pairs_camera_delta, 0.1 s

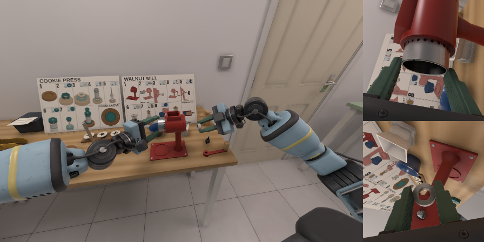R 86 24 522, -76 32 56, 13 93 -35, 29. L -99 18 487, 59 -37 71, 3 89 45, 58. Base. Camera 434, 0 -83 -55

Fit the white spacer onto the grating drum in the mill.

R: position x=+0 y=+0 z=+0 grip=-29 | L: position x=+8 y=-1 z=+1 rotation rx=+0.1 ry=+0.1 rz=-0.1 grip=-10 | base forward=+0 left=+0 turn_left=+0.0
